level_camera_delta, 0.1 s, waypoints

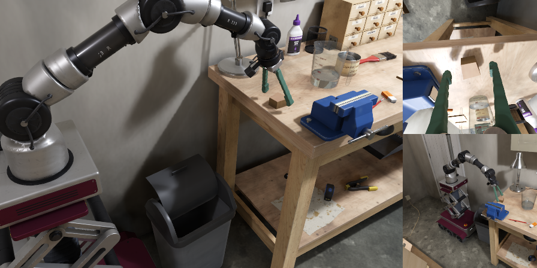R 257 637 1084, 30 93 23, -62 0 79, 96. Camera 1558, 0 59 80, 100 0 0

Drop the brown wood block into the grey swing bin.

R505517504500501500500
